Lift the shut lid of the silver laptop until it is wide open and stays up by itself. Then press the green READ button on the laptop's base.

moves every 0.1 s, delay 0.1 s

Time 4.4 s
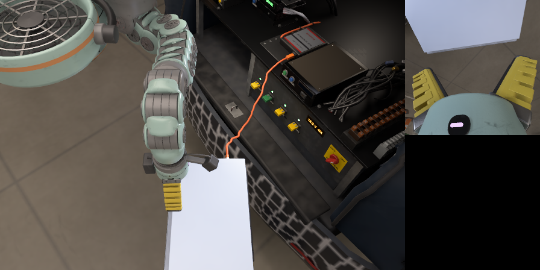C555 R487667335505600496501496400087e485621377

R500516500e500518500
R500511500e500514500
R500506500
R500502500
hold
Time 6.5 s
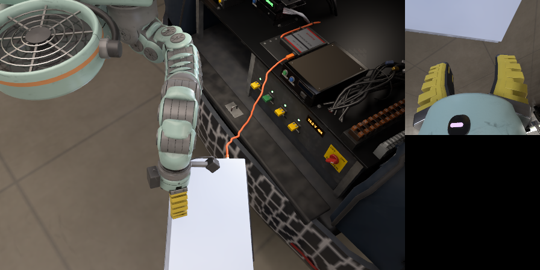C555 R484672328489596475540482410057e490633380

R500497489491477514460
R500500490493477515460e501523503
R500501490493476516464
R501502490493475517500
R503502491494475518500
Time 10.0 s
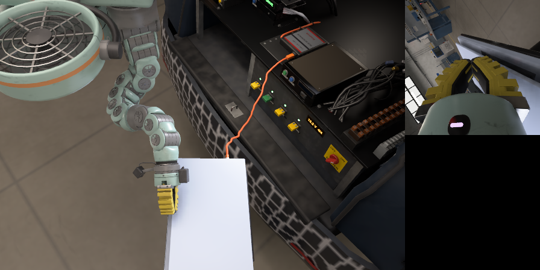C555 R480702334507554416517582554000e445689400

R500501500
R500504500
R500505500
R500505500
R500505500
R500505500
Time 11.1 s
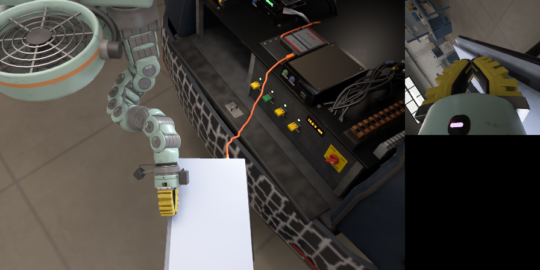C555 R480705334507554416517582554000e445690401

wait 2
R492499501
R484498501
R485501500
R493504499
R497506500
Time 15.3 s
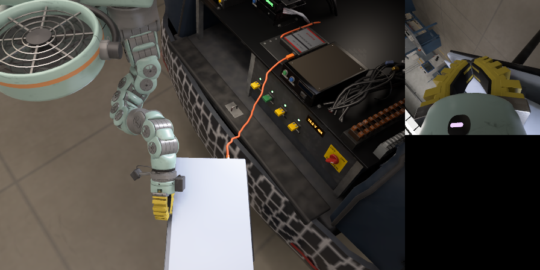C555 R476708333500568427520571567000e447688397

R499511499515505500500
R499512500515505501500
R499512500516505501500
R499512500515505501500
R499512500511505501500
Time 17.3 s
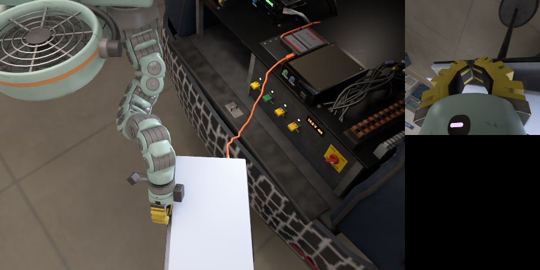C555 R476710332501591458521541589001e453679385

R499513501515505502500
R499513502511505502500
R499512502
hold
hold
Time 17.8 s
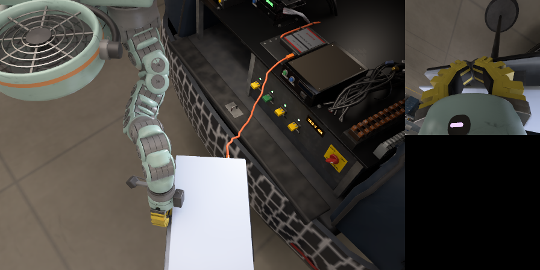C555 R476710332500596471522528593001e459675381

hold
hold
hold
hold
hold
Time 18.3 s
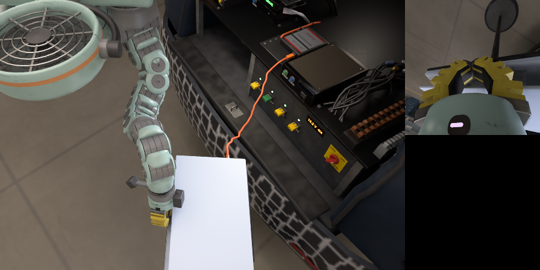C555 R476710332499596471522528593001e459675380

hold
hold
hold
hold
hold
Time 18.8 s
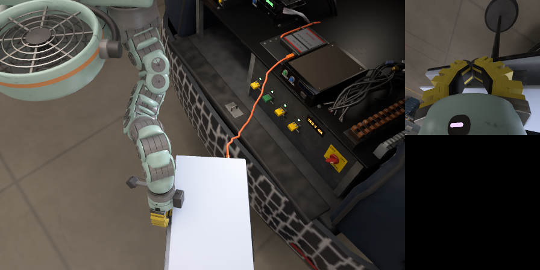C555 R476710331499596472522528593001e459675380

hold
hold
hold
hold
R496508504495503499500
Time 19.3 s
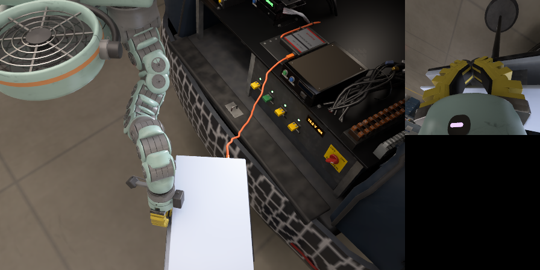C555 R476710331499596472523528593000e459675380

R494504505488503495500
R491500505483502493500e463513521
R491496504480501491500
R495494503477500490500
R500494503476500488500
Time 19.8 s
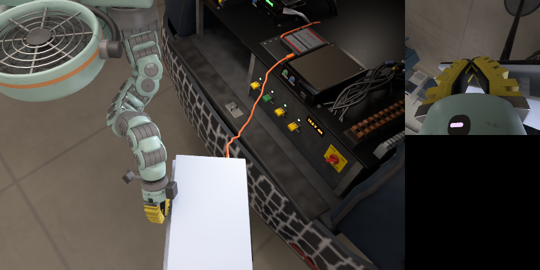C555 R473708333509585447530548582000e446679388

R502497503476499488500e479526533
R504499502476499489500
R505501502478500490500
R505503502483500492500
R503502501490500495500
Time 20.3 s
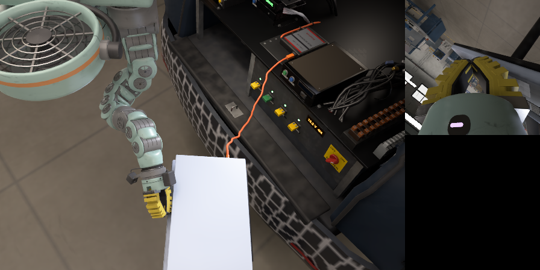C555 R474707334522554419542570558000e436691403

hold
hold
R500501500499500500500
hold
hold
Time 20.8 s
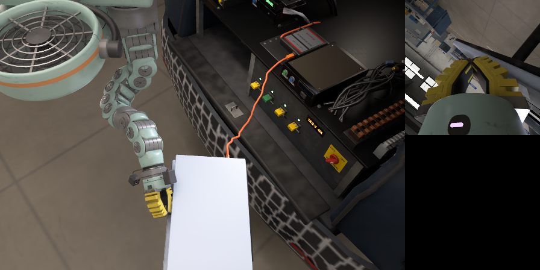C555 R475707334523548416544572554000e436694407

hold
R501500500
R502499500
R503498500
R504498500
R504499500
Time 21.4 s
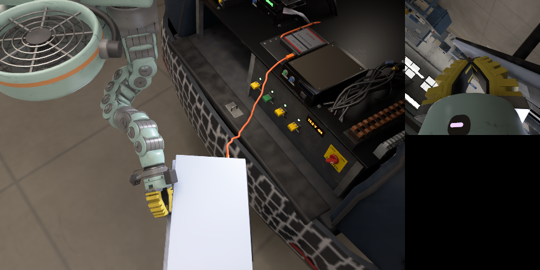C555 R476707334523548416544572554000e436694407

R500500500
hold
hold
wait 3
R501503500
R501506500
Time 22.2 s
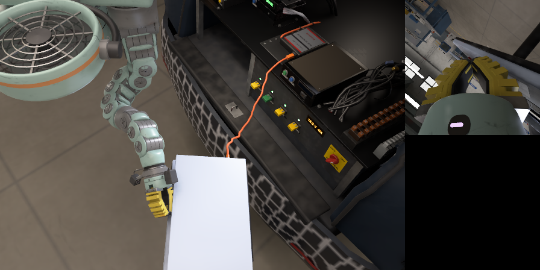C555 R476707334524548416544572554000e436694407

R501507501500504500500
R499508502501508500500
R499509502
R500508502501503500500
hold
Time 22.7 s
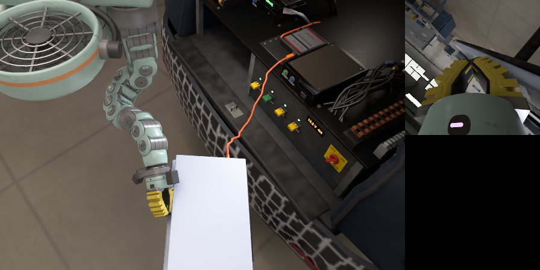C555 R476708334518548414547572550000e438695407

hold
R501509500506503500500
R500510499511504500500
R500510499514504500500
R500510499515503500500
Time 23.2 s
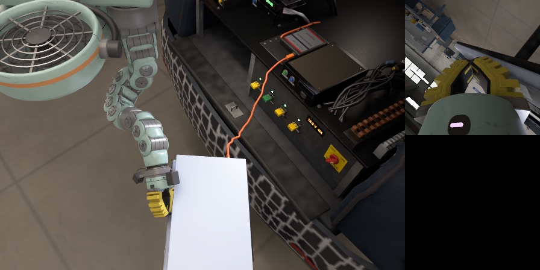C555 R476708334517552416548570553000e439695406

R500510499
hold
R500510500505503500500
hold
hold
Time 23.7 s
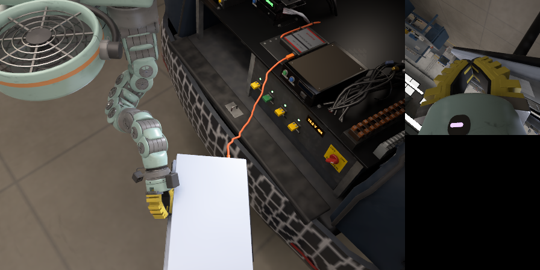C555 R476708334517560422549564560000e441693402

R500510500507502501500
R500510500511503501500
R500511500513504500500
R500511499514504500500
R500511499514503500500
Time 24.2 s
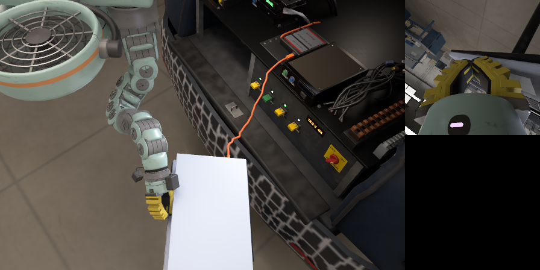C555 R476708333516566427549559564000e442691399

R501511500513503501500
R501511501
hold
R501511502503501500500
hold
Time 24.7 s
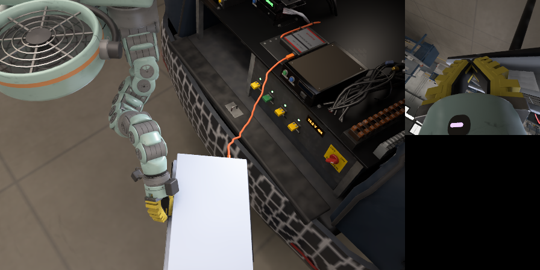C555 R475709333514576437550550571000e445688394

R500510502501500500500
R498506503497499499500
R495501503492498499500
R493497503488497499500
R495492502485496498500
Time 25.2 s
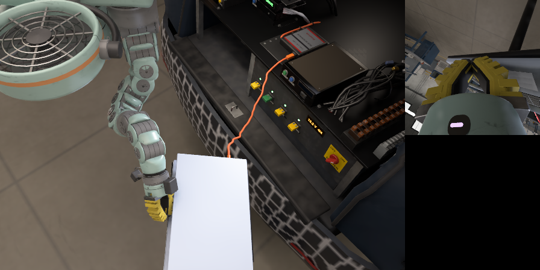C555 R475709333516573434550552569000e443689396

R500493502484496498500
R503497502484496498500
R506501503486496498500
R508502502488497498500
R506502501493498498500
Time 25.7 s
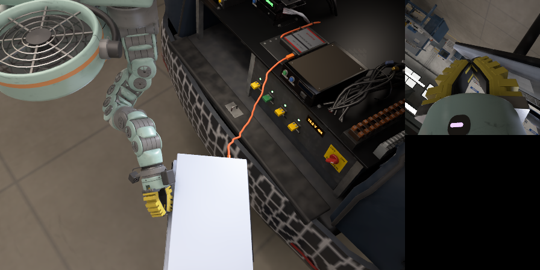C555 R475706334523553418548567557000e437694406

R502500500497499499500
hold
R500501500
hold
R501500500
R502499500
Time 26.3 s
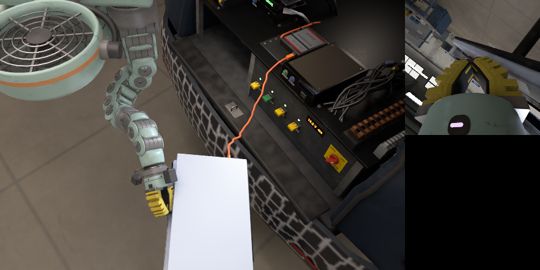C555 R476707335525547415549569553000e437696408

R503498500
R504498500
R503498500
R500500500
hold
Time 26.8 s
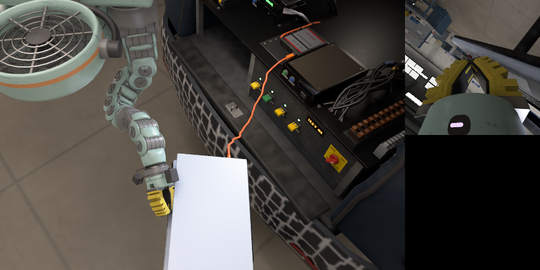C555 R477706335525547416549569553000e438696407

hold
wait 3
R501503500
R502505500
R501507501500504500500
R500508502500508500500
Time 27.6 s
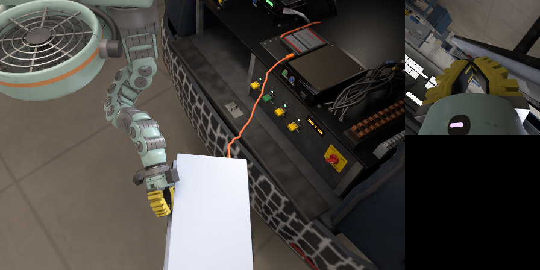C555 R477707335525547415549570553000e438696407

R500508502501507500500
R501508501
hold
hold
R501508500506502500500
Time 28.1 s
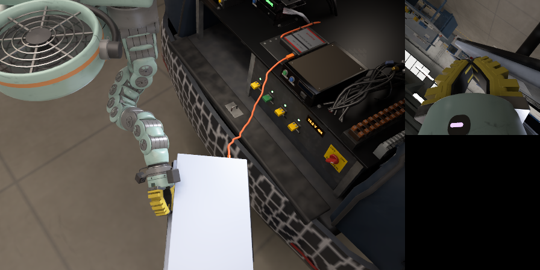C555 R477707335519546413552570549000e440698408

R501509499511503500500
R500510498515504500500
R500510497515503500500
R500510498511503500500
R501509499
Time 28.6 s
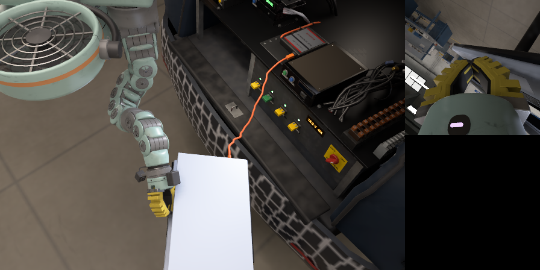C555 R477708334518557420553563557000e442695404

hold
hold
R498507501506497496500
R496504503508492491500
R495501506509488488500
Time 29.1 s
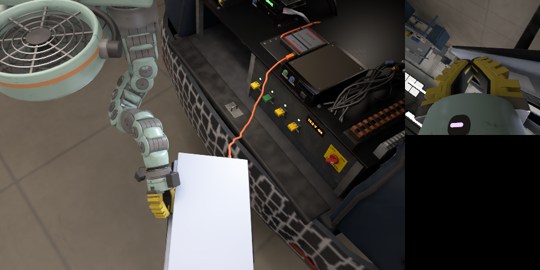C555 R477708334520560423553560560000e442695402

R495498508509486486500
R496495508509484484500
R498495509509482482500
R501496510508481481500
R502499510509481481500
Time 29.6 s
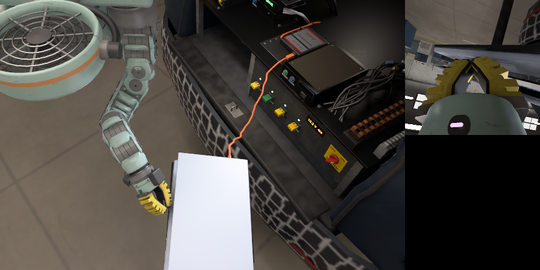C555 R475706338555561442547535581000e433696401

R504501511509481481500
R504502510509480481500
R505503509509481482500
R505503507508481483500
R506503506507483484500
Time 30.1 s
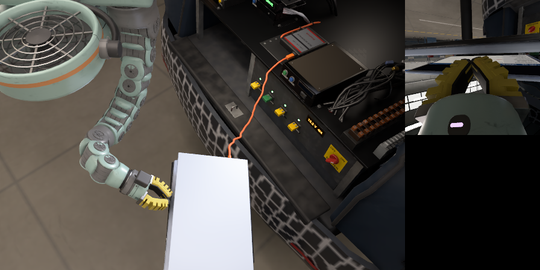C555 R477706343587542476522509597000e430699394

R506503504506486486500
R506503503504492492500
R506502501502497498500
R504502500
hold
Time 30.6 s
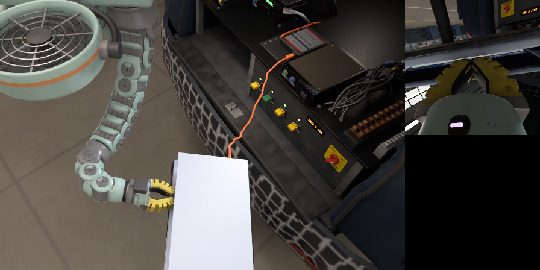C555 R480708345597525498503498600000e431698387

R500500500
hold
R500500500
hold
R500502500
R500504500
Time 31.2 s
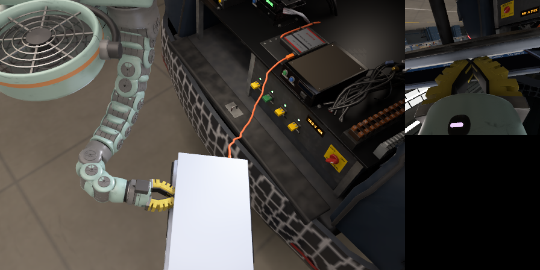C555 R480708345597526498503498600000e431698387

R500500500
hold
hold
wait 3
R505500500
R509499500
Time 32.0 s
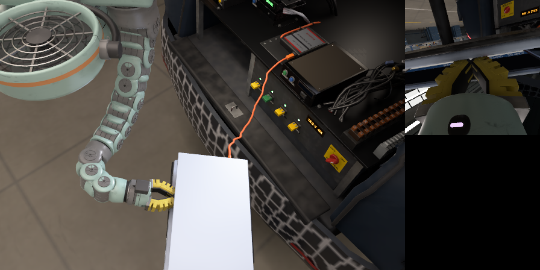C555 R480708345597526498503498600000e431698387

R511499500
R509500499
R505502499
R502503500
R500503500
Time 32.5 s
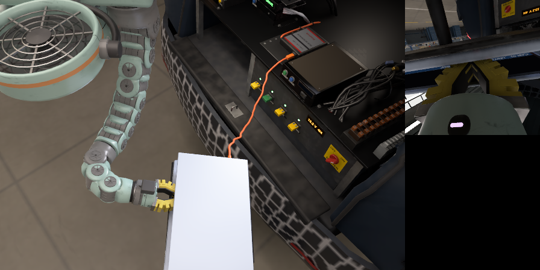C555 R484708345597526498503498600000e434698386

hold
hold
R500503499508502501500
R501502498515504501500
R501502497519505502500
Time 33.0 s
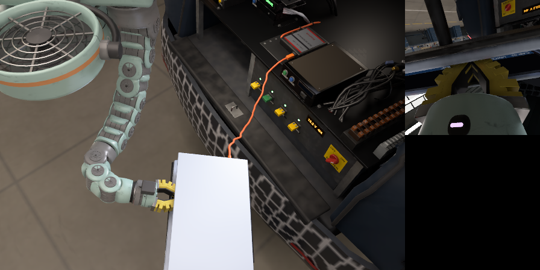C555 R485707345597526498504493600000e434698386

R501502497521506503500
R501502496522506503500
R501503496522506503500
R501503496522506503500
R501504495523506502500
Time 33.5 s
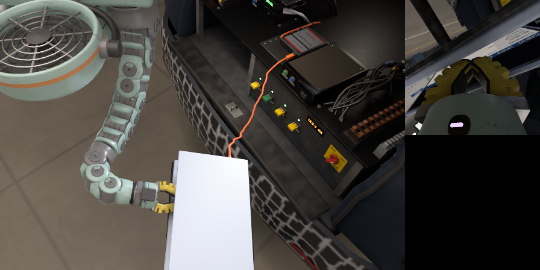C555 R485706343596529499512462592000e434696384

R501504495523506502500
R501504495522506503500
R501505496515505503500
hold
hold
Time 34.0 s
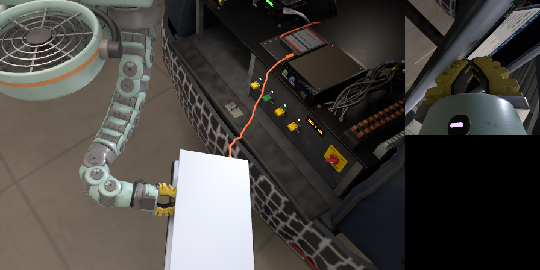C555 R485706341595531501519440578000e434693381

hold
R500506497513505502500
R500505495522508503500
R500505494527510503500
R499506495528510503500
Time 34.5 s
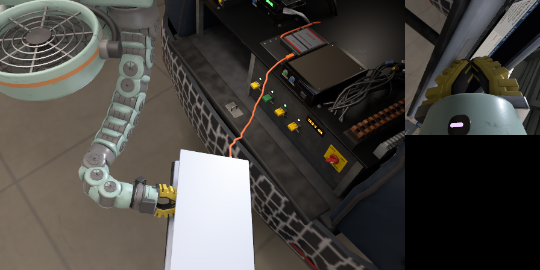C555 R485705340595532501524428566000e434692381

R499507495528510503500
R499507495527509504500
R498508495527509504500
R498508496526509503500
R498508496526509503500
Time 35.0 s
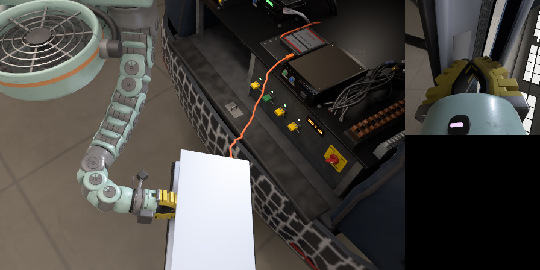C555 R485706337594535502533409525000e435689377

R498508497524508503500
R498507499516506503500
R498506501
hold
hold
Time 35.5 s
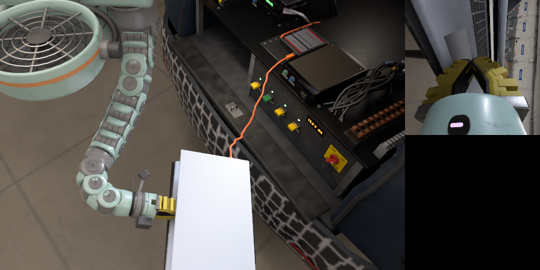C555 R485706335593537503537407499000e436686375

R498506502502500500512
R499506502
R499506502502500501521
hold
R499505502501501501530
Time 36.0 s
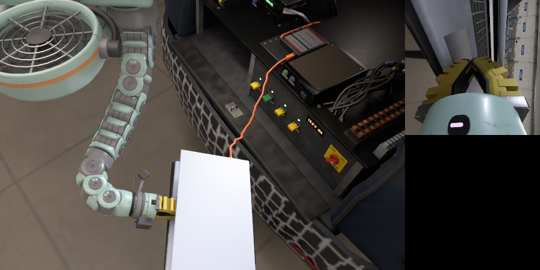C555 R485706335593537503537407499000e436686375

hold
R499505502502500500539
hold
R498508502502500501539
R497509502
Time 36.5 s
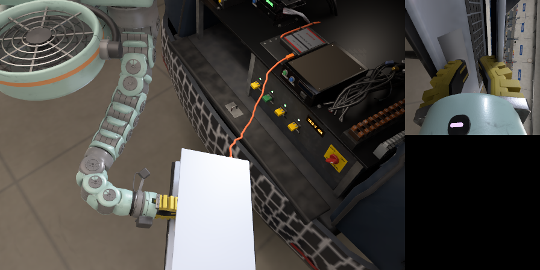C555 R486704335593536503536407499020e436685375

R496509502502501502535
R495509502
R494510502502501502529
R494510502
R493510502502501502524
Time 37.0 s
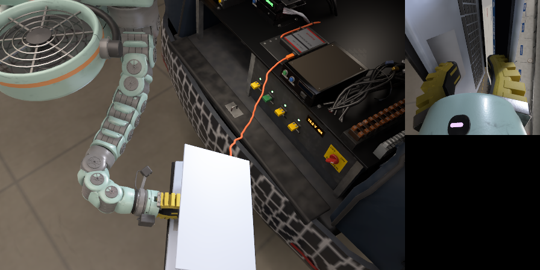C555 R487701335593537503537407499048e436685375

R493510502
R494510502502501504522
R496509502502501505500
R498508502503501507521
R499509501503501510500
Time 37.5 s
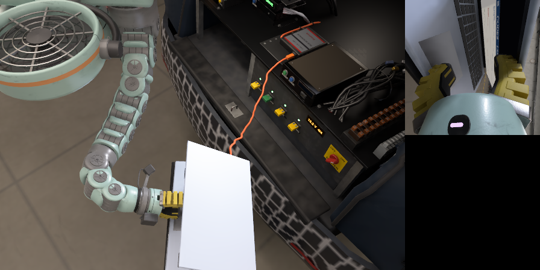C555 R489700335592539503539408499062e438684375

R499511501503501512500
R498513501503501514500
R497514501503501515500
R496514501503502515500
R496514501503502512500
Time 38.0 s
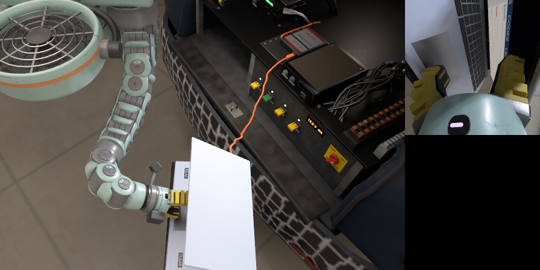C555 R492699335585553503553415499075e441681373

hold
R495513502503501506500
hold
hold
hold
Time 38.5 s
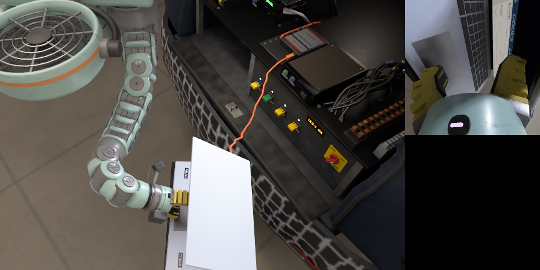C555 R493700335582557503557418499076e443680373

hold
hold
hold
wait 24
R492505501501504493490
R491497501499506483490
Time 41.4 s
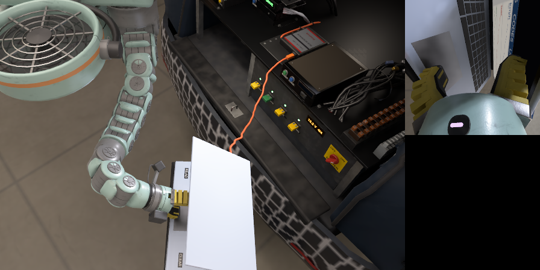C555 R493699335582557503557418499076e443680373

R495491501499505485490
R500489501500502494460
R503490500501500499460
R499497500501500499460
R498500500500500499460
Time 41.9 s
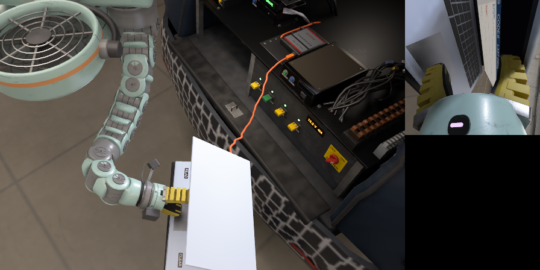C555 R491696336590543498543410497067e439684376

R498504500500500500460
R505506500500500500464
R513507499
R518507500
R518506500
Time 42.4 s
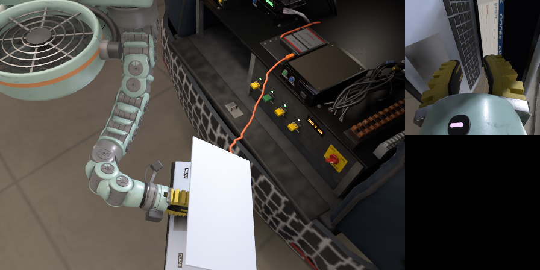C555 R494698335591542498542409497031e440685376

R516506499
R516506499
R516506500
R516506500
R513505500
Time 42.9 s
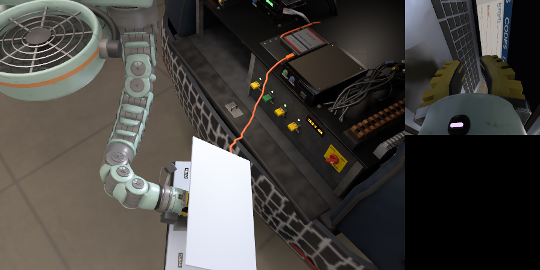C555 R502701335591542498542409497025e446687376

R509504500
R504505500
R501507500
R499510501
R499511502
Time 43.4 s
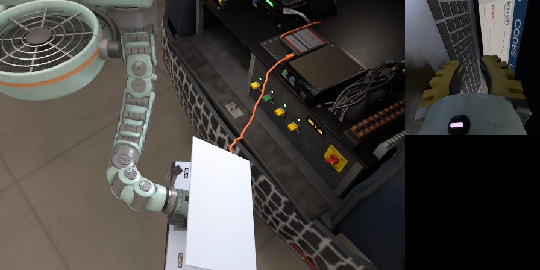C555 R506703335591542498542409498025e449688376

R499510502
R500509502501500501500
hold
hold
R501508502502500500512
R502508502
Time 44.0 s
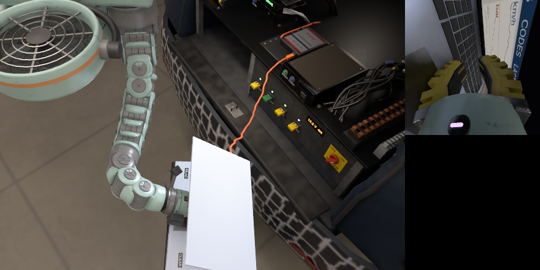C555 R505704335591542497542409499022e449689376

R503509502502500500524
hold
R504509502502500501535
R503510502
R502511502502500500535
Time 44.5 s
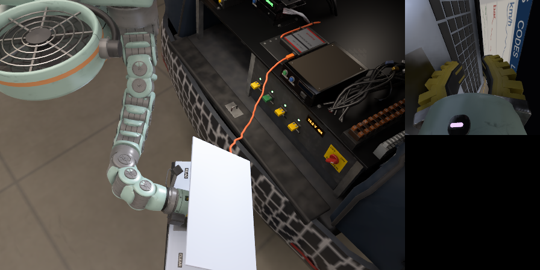C555 R506703335591542497542409499033e449689376

R501512502
R501513502502500503537
R501512502502500507500
R501513502502500510536
R500514502502500512500
